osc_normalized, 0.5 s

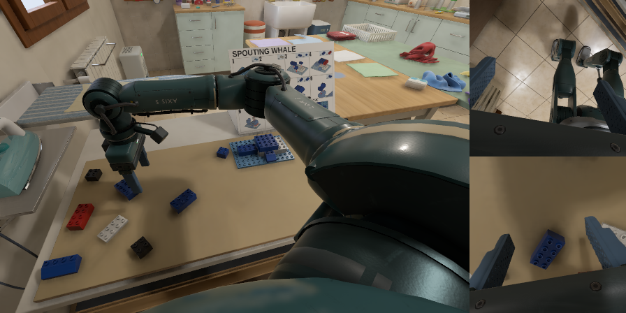R 510 -146 914, 0 -1 -100, -78 62 -1, 80. L 301 282 1125, 0 0 -100, 0 -100 0, 110. Base. Head -45 43. Camera 88 -59 1307, 52 -52 -68, -71 -71 0

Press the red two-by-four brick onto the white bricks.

[0.215, 0.693, -0.004, 0.001, 0.002, -0.062, -0.45, 0.000, 0.000, 0.000, 0.000, 0.000, 0.000, -1.00, 0.000, 0.000, 0.000, 0.000, 0.000]
